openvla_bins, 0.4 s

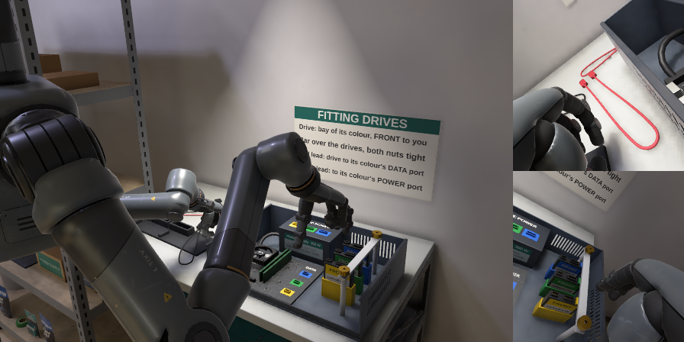R 132 129 860, 3 94 33, 83 -21 51, 96, tips 17 -13 122, 29 105 124, 6 107 124, -13 40 67. L -124 188 1234, 4 94 34, -49 31 -81, 3, tips 18 -33 107, 25 -60 108, 6 -44 75, -13 -40 67. Base. Camera 636, -3 -94 -34

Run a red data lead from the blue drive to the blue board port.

128 128 128 128 128 128 255 128 128 128 128 128 128 128 128 128 128 128 128 147 145 122 128 128 128 12 128 128 128 128 128 128 128 128 128 128 128 128 128 128 128
